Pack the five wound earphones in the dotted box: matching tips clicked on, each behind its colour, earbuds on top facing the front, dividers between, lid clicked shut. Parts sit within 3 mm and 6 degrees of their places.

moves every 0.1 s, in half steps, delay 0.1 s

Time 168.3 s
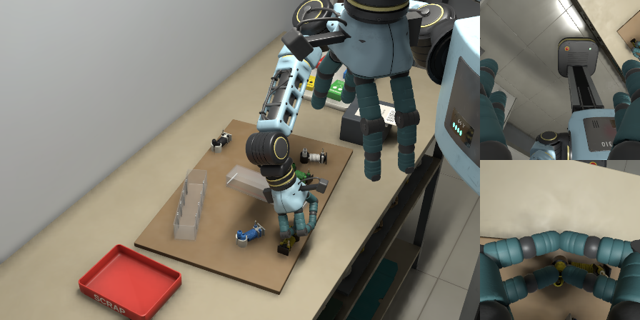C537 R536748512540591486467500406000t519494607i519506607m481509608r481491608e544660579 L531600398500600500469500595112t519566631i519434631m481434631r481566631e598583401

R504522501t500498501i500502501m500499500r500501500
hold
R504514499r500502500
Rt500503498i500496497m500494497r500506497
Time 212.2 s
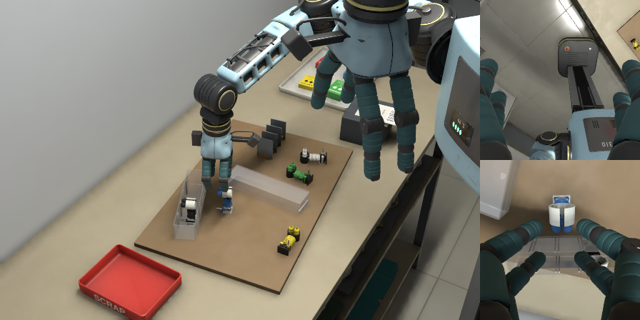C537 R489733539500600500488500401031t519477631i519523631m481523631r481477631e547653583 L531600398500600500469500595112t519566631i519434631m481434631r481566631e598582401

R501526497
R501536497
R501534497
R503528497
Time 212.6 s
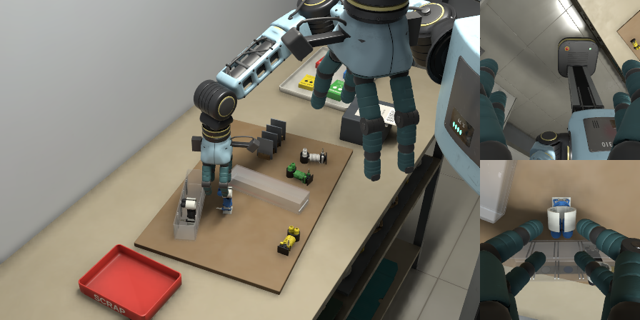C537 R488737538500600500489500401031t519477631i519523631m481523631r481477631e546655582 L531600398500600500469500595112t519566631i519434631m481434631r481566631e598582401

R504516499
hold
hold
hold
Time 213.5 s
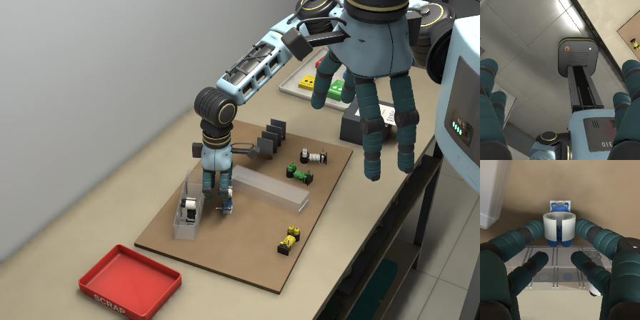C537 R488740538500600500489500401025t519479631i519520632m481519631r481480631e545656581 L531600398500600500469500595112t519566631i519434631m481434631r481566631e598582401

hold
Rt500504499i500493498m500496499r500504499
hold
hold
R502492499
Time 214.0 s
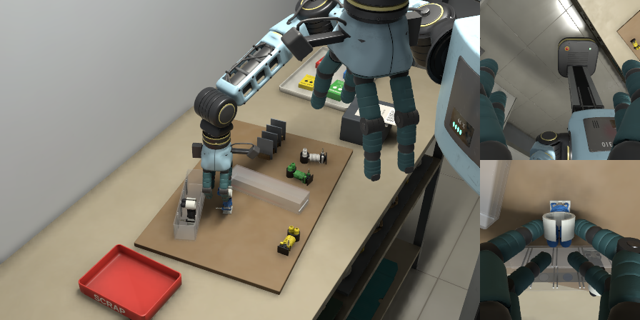C537 R488741538500600500489500401024t519479631i519519631m481515630r481484630e545656581 L531600398500600500469500595112t519566631i519434631m481434631r481566631e598582401

R502482499
R502464499
R502446499
R500434500
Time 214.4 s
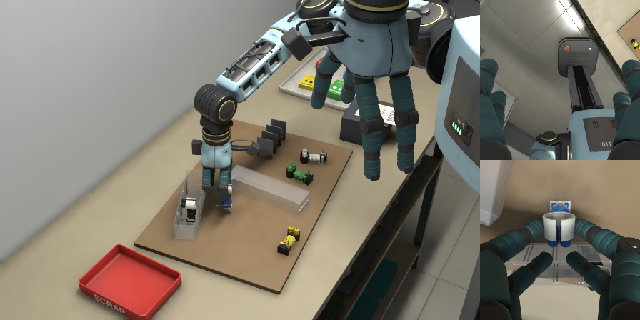C537 R488738538500600500489500401024t519479631i519519631m481514630r481484630e546656581 L531600398500600500469500595112t519566631i519434631m481434631r481566631e598582401

R492430501498500501500
R469440502492500501500
R445454506485500501500
R423474509478500503500
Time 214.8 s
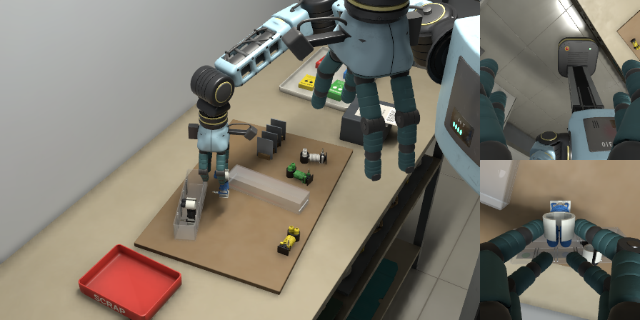C537 R486728538500600498489498401024t519479631i519519631m481514630r481484630e547653583 L531600398500600500469500595112t519566631i519434631m481434631r481566631e598582401

R411490511476500504500
R425502510478500505500
R448508507486500503500
R472506503492500503500e484500482
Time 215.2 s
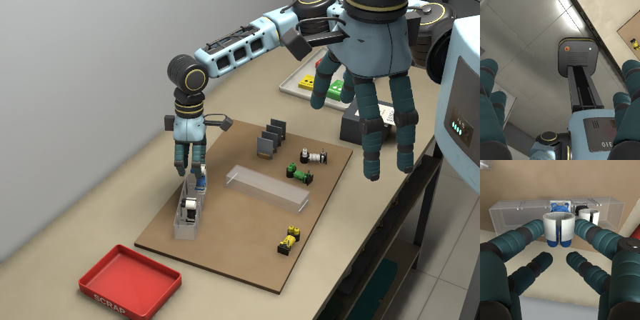C537 R473726540499599486489486402024t519479631i519519631m481514630r481484630e543654579 L531600398500600500469500595112t519566631i519434631m481434631r481566631e598582401

Re491496491
hold
hold
hold
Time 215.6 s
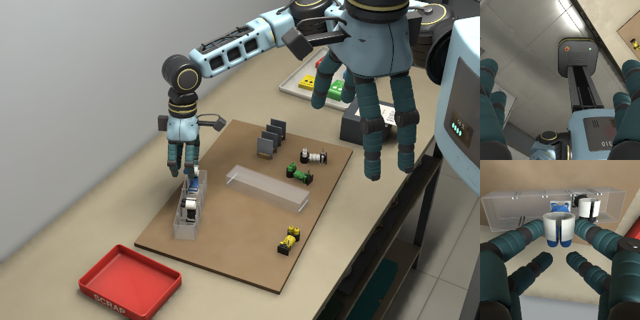C537 R470727540498599484489483402024t519479631i519519631m481514630r481484630e541654577 L531600398500600500469500595112t519566631i519434631m481434631r481566631e598583401

hold
R501504497
R503510497504500499500
R503524495504498499500
R503538497506498498500
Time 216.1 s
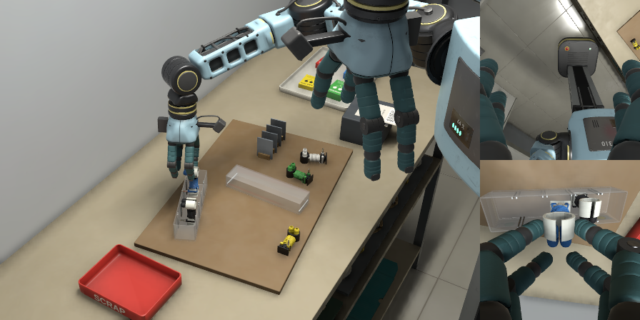C537 R470728540499599484489484402024t519479631i519519631m481514630r481484630e540654576 L531600398500600500469500595112t519566631i519434631m481434631r481566631e598583401

R501550497
R503554497
R502548499
R504540499
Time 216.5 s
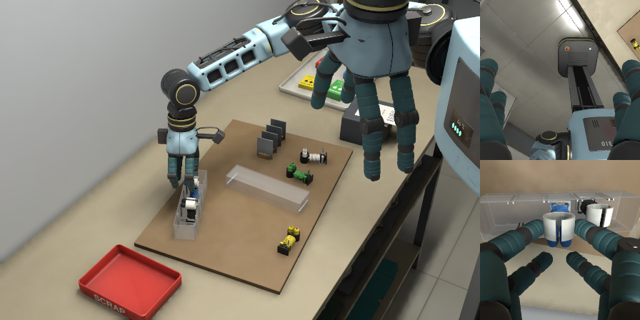C537 R470736540500599486490486401024t519479631i519519631m481514630r481484630e539657574 L531600398500600500469500595112t519566631i519434631m481434631r481566631e598583401

R502526499
R504516499
hold
hold
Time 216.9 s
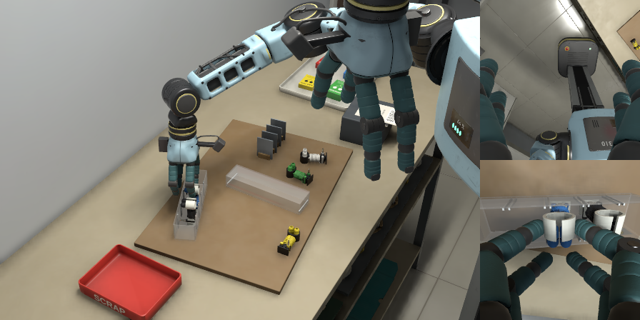C537 R470740540500599486490486401024t519480631i519519631m481514630r481484630e538659572 L531600398500600500469500595112t519566631i519434631m481434631r481566631e598583401

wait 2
R502500499
R503496501498500501500
R503496501494500500500
R503498501489500499500
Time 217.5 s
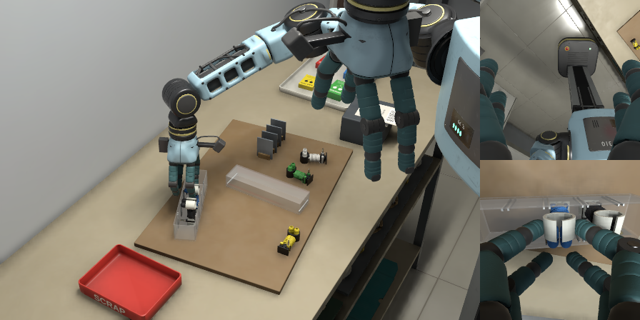C537 R470740539500599486490486401024t519480631i519519631m481514630r481484630e538659572 L531600398500600500469500595112t519566631i519434631m481434631r481566631e598583401

R504500501489500499500
R504504501
hold
hold
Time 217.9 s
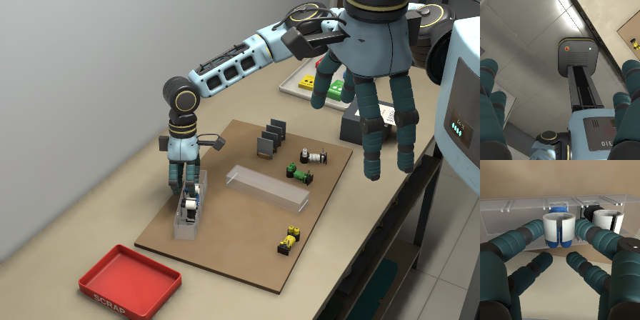C537 R470740540500598481490481402024t519480631i519519631m481514630r481484630e539660573 L531600398500600500469500595112t519566631i519434631m481434631r481566631e598583401

hold
R501498497
hold
hold
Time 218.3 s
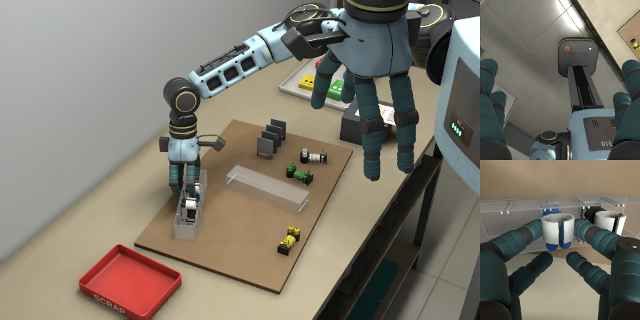C537 R470741540500598481490481402022t519480631i519518631m481514630r481484630e539660573 L531600398500600500469500595112t519566631i519434631m481434631r481566631e598583401

hold
hold
hold
hold
hold
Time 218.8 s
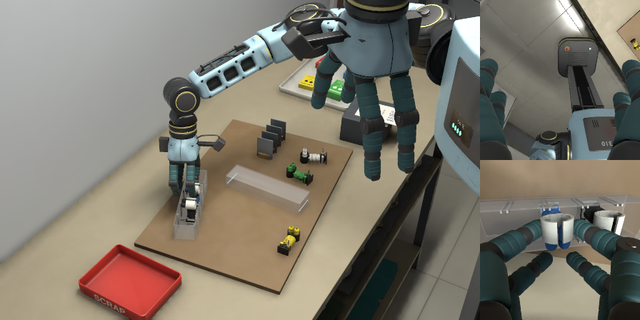C537 R470741540500598481490481402021t519480631i519518631m481514630r481484630e539660573 L531600398500600500469500595112t519566631i519434631m481434631r481566631e598583401

Rt500502500i500498500
Rt500499500i500501500
Rt500497500i500503500m500502500r500498500
Rt500496500i500504500m500504500r500496500
